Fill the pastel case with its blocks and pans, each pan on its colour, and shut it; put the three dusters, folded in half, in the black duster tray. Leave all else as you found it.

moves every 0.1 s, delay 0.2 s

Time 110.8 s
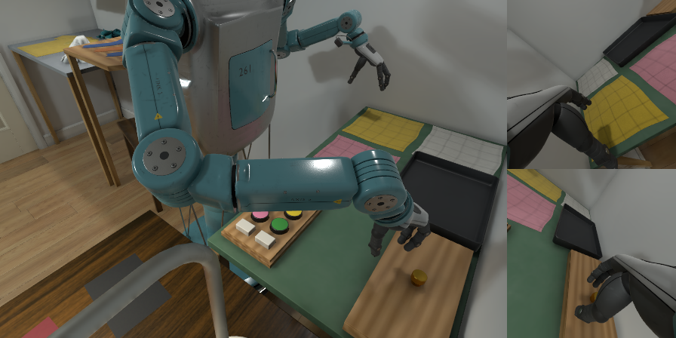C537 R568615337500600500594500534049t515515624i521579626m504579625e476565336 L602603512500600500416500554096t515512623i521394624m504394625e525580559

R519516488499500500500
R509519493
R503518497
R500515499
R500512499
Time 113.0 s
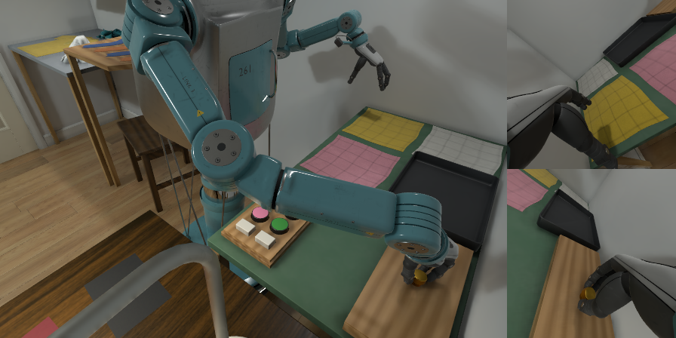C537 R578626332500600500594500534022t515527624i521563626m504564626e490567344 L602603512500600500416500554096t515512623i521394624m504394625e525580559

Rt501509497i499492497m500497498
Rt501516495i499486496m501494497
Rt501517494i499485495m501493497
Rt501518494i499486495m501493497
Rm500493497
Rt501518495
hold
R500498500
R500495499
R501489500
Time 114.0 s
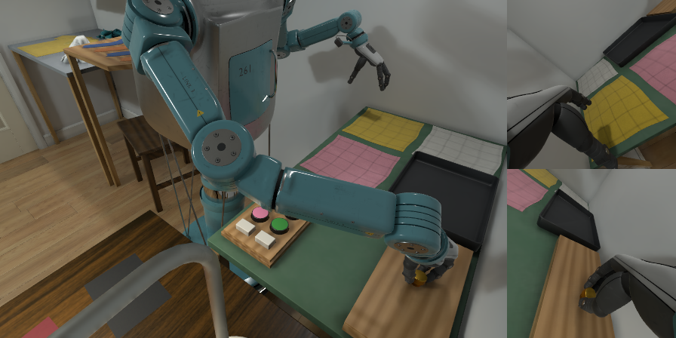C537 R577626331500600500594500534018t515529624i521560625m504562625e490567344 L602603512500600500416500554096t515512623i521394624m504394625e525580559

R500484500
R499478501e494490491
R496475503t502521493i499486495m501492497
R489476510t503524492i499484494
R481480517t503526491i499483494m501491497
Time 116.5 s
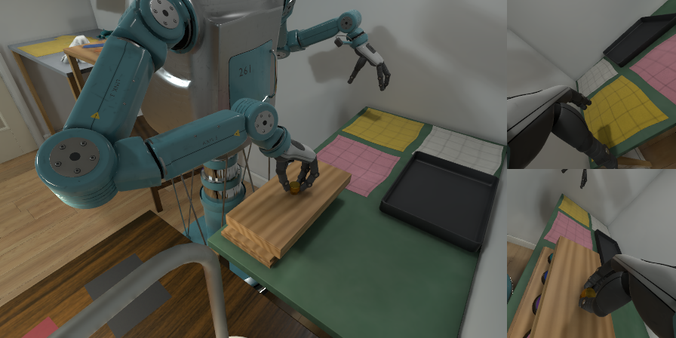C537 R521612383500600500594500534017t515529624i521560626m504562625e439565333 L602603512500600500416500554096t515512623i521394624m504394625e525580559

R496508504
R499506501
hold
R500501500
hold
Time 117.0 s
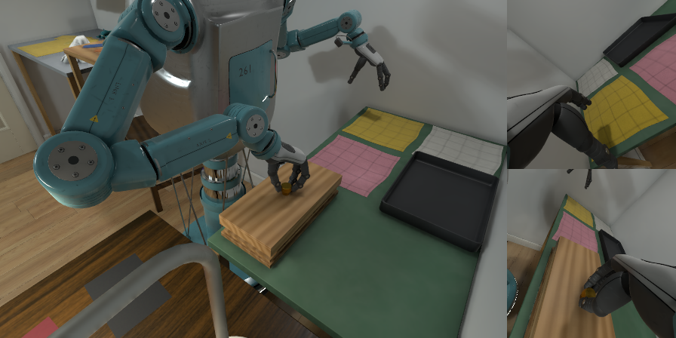C537 R519616385500600500594500534017t515529624i521560626m504562625e437566334 L602603512500600500416500554096t515512623i521394624m504394625e525580559

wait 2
R500500501
R500502501
R500504501
R500506501
R500506501t502525491
R500506501500500499500
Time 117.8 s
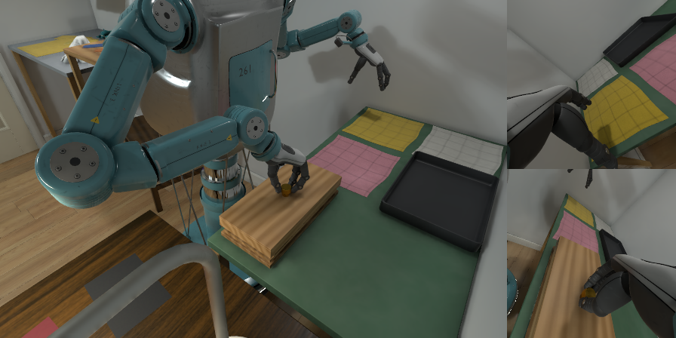C537 R519618385500600500594500534017t515529624i521560626m504562625e437567335 L602603512500600500416500554096t515512623i521394624m504394625e525580559

R500505501
R500503501
hold
R500500500
hold
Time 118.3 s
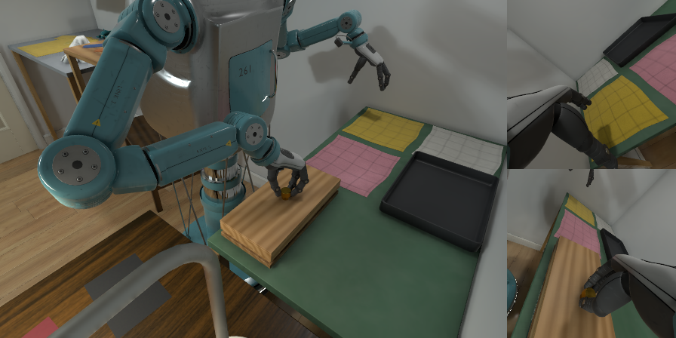C537 R519621386501600501594499534017t515529624i521560626m504562625e437568335 L602603512500600500416500554096t515512623i521394624m504394625e525580559

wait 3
R500500500501500500500
hold
R500501500
R500502500
R500502500
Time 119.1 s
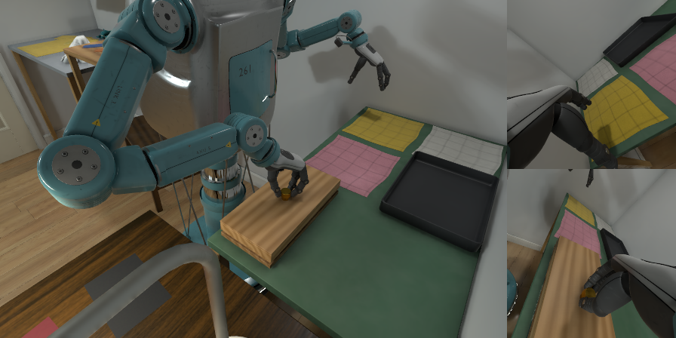C537 R519621386501600501594499534017t515529624i521560626m504562625e437568335 L602603512500600500416500554096t515512623i521394624m504394625e525580559

R500502500
R500503500
R500503500
R500503500
R500502500
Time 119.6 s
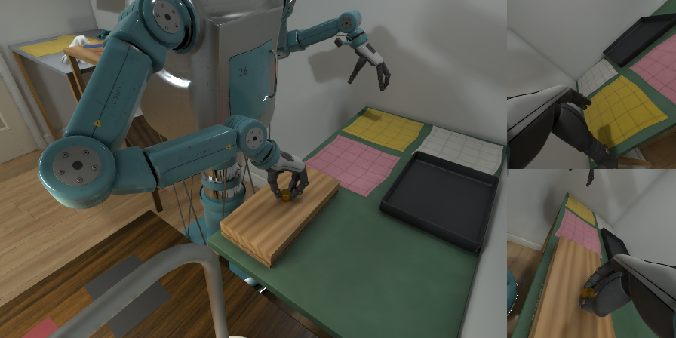C537 R519622386501600501594499534017t515529624i521560626m504562625e436569336 L602603512500600500416500554096t515512623i521394624m504394625e525580559

R500502500
hold
hold
R500501500
hold
hold
R500499500
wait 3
R500500500t500515495i500489496m501495498
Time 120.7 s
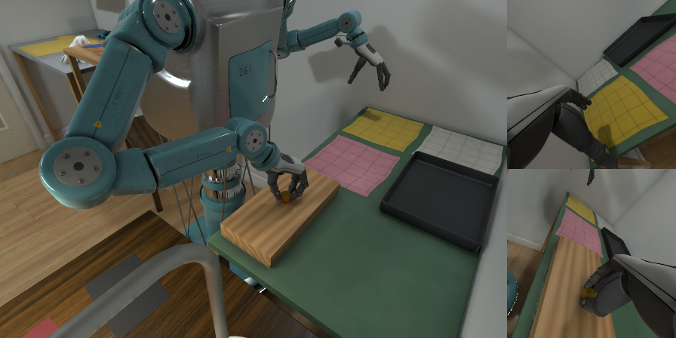C537 R519623386501600501594499534019t515528625i521561626m504563626e436569336 L602603512500600500416500554096t515512623i521394624m504394625e525580559

Rt500503500i500498500m500499500
Rt500499500i500501500m500501500
Rt500499500i499502500m500501500
Rt500499500i499502500m500502500
Rt500498500i500502500m500503500
Rt500493499i500510499m500508499
Rt500488500i500515499m500512500
Rt500491500i500512500
Rt500496500
hold
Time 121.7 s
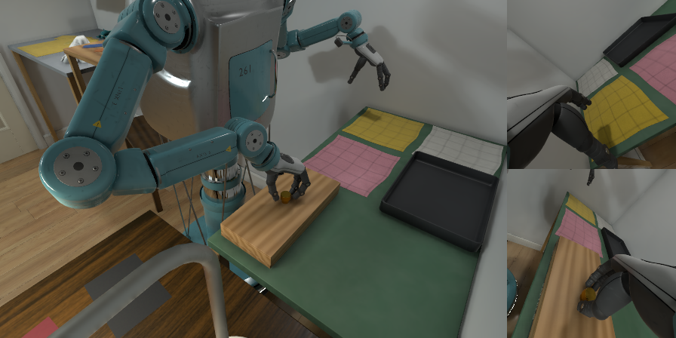C537 R519623386501600501594499534040t515519624i520574625m504574625e436569336 L602603512500600500416500554096t515512623i521394624m504394625e525580559

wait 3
R500498500i501499499m501499499 L500500497t500496501i500504501m500504500
R500495501 L499501494t500490501i500510501m500510500
R501488501 L498502489t500489501i500512501m500512500
R503482503 L497502484500501500500t500487500i500512500m500512500
R511482510500501500500 L496503477500502500500t500488500i500511500m500512500
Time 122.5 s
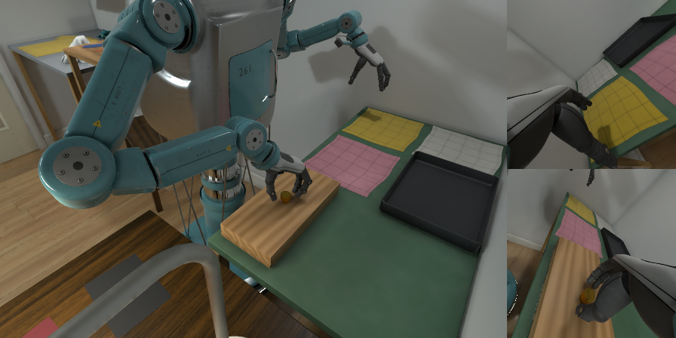C537 R519622386501600501594499534044t515517624i521576625m504576625e437568335 L602603510500600500416500554089t515505624i521402626m504400625e525581558

R520485517500503501500 L495504472500503500500t500488500i500511500m500512500
R527492523500507501500 L495505466500505500500t500488500i500511500m500512500
R530497526500512500500 L494506462500506500500t500495500i500502500m500501500
R529500526500516500500 L493506461499506500500t501482498i500510499m500504499
R528500525499517500500 L492505461499507500500t500499500i500503500m500504500
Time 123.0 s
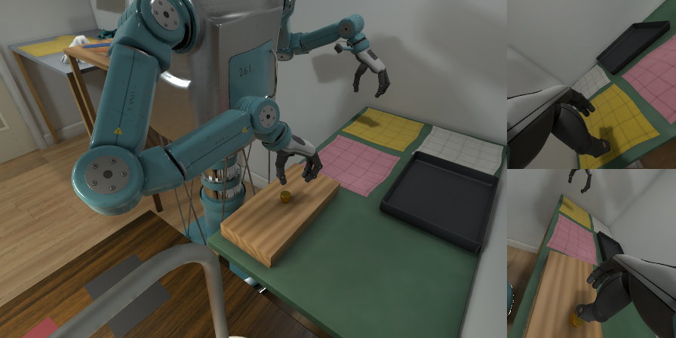C537 R528615394500600502596500527044t515517624i522576625m505576625e453579341 L599605495500600501419499559054t515487624i521419626m504419625e532582555

R527501525499517500500 L492505460499507500500t500493499i500506499
R527500525499517500500 L493506460500507500500t499505500i500499500
R527500525500516500500 L493506460500506500500t500503500
R528500524500516500500e536510536 L493506461499506500500e516514475
R527501524499517500500e534507536 L493510462499506500500
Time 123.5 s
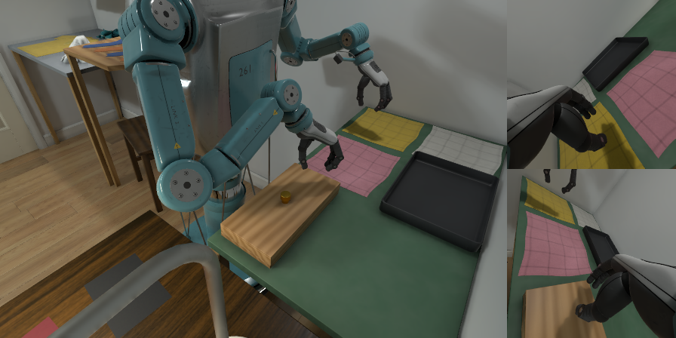C537 R543615407499600501600501496044t515517624i522576625m505576625e474592359 L595609474500600501427499568043t515481624i521424625m504423625e543586547

R527502524499517499500e532504538 L494516466499506500500
R526508525499515499500 L496525476
R524515523500512500500 L498531487
R516523515500508500500 L498531495
R508529507 L499527499500501499500
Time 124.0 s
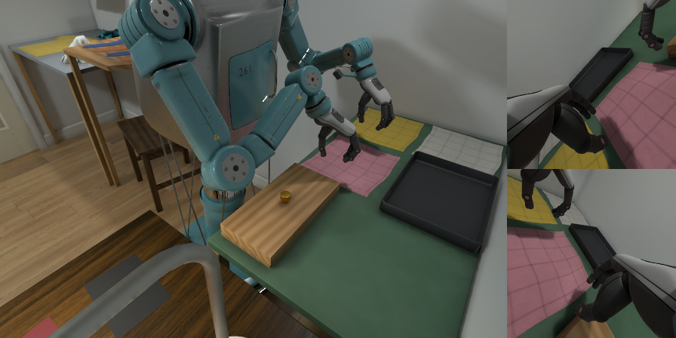C537 R558617420499600500594501467044t515517624i522576625m505576625e489595379 L592618458500600500433499574046t515483624i521423625m504423625e544593537

R502527501 L499522500
R500521500 L500517500
R499517500 L500514500
R500514500 L500512500
R500511499 L500509500
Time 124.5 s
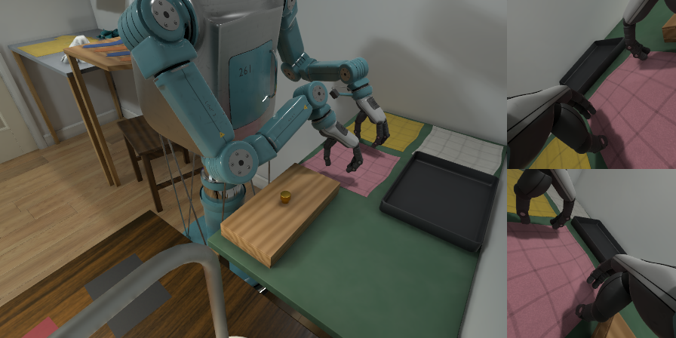C537 R561630423499600500593501463044t515517624i522576625m505576625e487597382 L592630457500600500433500575046t515484624i521423625m504423625e540595537

R500508500 L500507500
hold
hold
R500500500
hold
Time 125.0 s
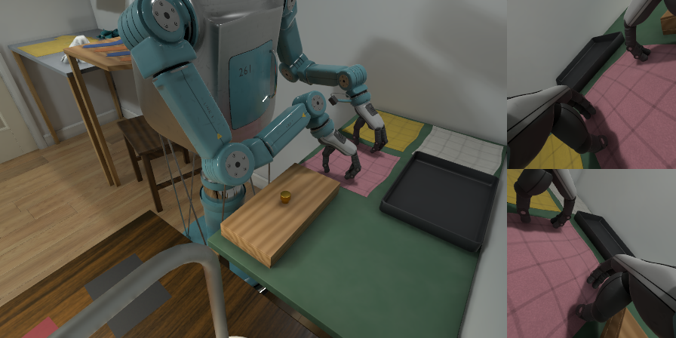C537 R561634423500600500593500463044t515517624i522576625m505576625e486598382 L592634457500600500433500575046t515484624i521423625m504423625e539595537

hold
R500501500 L501501500
R500502500 L501503500
R500502500 L500504500
R500502500 L499504500
R499502500 L500503500
R500502500 L500502500
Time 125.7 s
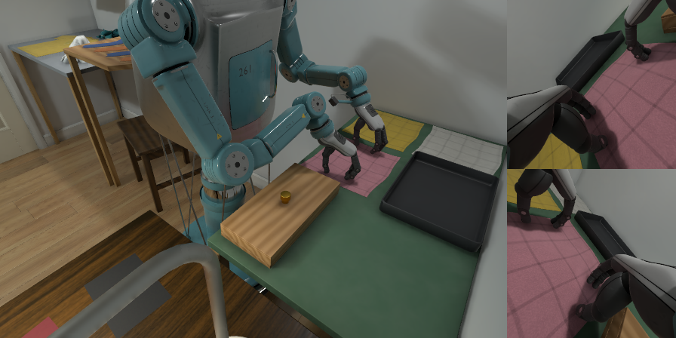C537 R561635423500600500593501463044t515517624i522576625m505576625e485598382 L592635457500600500433500574046t515484624i521423625m504423625e539595537

R500501500
Rm500500501 L500502500
R500501500 L500502500500500501500
Li500499500
Rt501500500m499501500 Lm500499500
Rt501505500i500496500m500495500 Lt500495500i500504500m500504500
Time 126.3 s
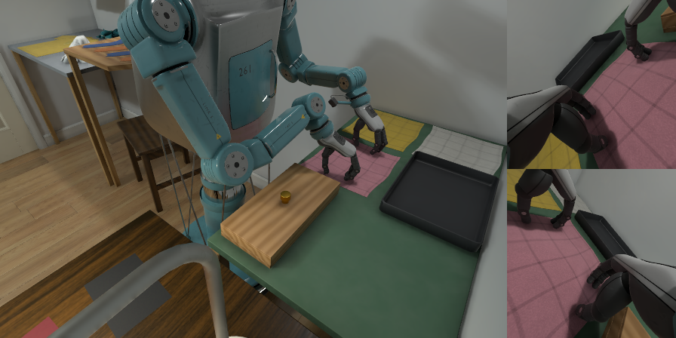C537 R561635423500600500593500463044t515517624i522576625m504576625e485598382 L592635457500600500433500574046t515484624i521424625m504423625e539595537

hold
hold
Rt500504500i500496500m500495500 L499503501t500496500i500504500m500505500
Rm500495500 Li500504500
Rt500504500i500497501m500495500 L499502501t500496500i500504500m500501500
Rt500504500i500497500m500499499 Lt500496500i500504500
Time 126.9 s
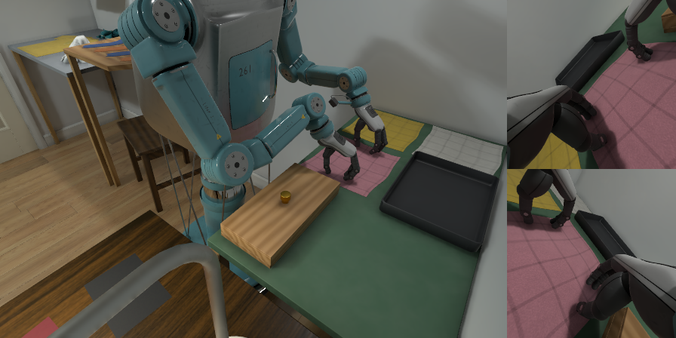C537 R561635423500600500593500463035t515522624i521571625m504573626e485598382 L592635457501600500433501575039t515480624i521428625m504425625e539595536

Rt500504500i500496500 Lt500496500i500504500
Rt500504500i500495500 Lt500496500i500504500
R500502500t500504500 Lt500495500i500504500
Rt500504500i500494500 Li500505500
Rt500504500i500493500m500501501 Lt500495500i500506500
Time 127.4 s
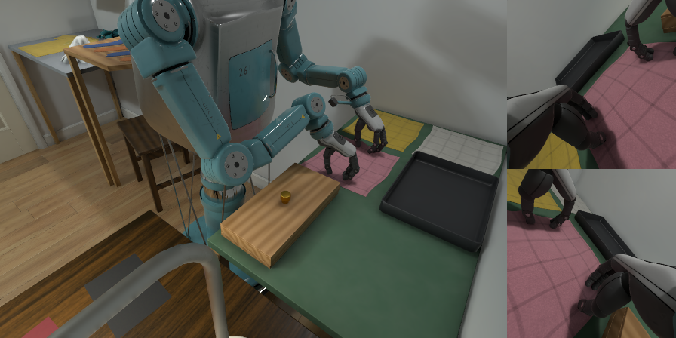C537 R561635423500600500593500463028t515527624i522568626m504571625e485598382 L592635457500600500433500575033t515477625i521433625m504425625e539595537

Rt500504500i500498499 L499503501t500495500i500506500
R499502501t500504500 Lt500495500i500502499m500499500
Rt500504500 Lt500495500i500501499
Rt499504500 Lt500496500
Rt500504500i499501500 L499502501t500495500
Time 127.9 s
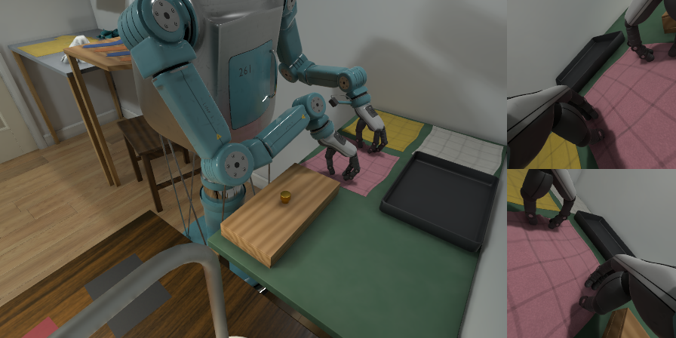C537 R561635422500600500593500463022t516532624i522565625m504573626e485598382 L592635457501600499433501574026t516470625i521434626m504425625e539595537

Rt500504500 Lt500495500
Rt500505500 Lt500494500
Rt500506499 Lt500493499
Rt500506499 L501503500t500497499
R500501499t500504499 Lt501487496i500508498m500504499
Rt501510497i500495499m500496499 L501502500t502478492i499514496m500508499
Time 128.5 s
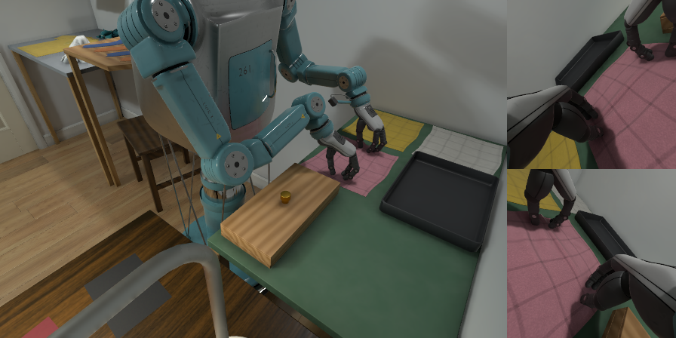C537 R561635423500600500593500463018t515537625i521566625m504573626e485598382 L592635457500600500433500574022t515466625i521435626m504425625e539595537

Rt502518493i500488497m500492498 Lt503471488i499517494m500509498
R500502500t503523489i500484495m500490497 Lt502481491m500507498
Li500512496
Ri499489496m500496499 L500501500
R500500500t500491505i500500502m500500503 L500500500t503491496i499511496m500501500
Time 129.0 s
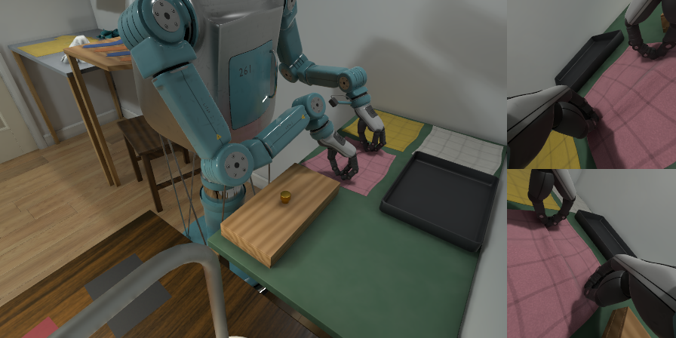C537 R561636422500600500593500463000t515552620i521559624m505565623e485598382 L592636457500600500433500575000t515447619i521443623m504434623e539595537

Rm500500502 Lt503490496i499512495m500502500
Rt500493504i500498501m500498502
Rt500500501i500496500m500496500 Li499513495m500502500
Rt500503500i500495500m500496500 Lt504489495m500502500
Ri500495500m500495500
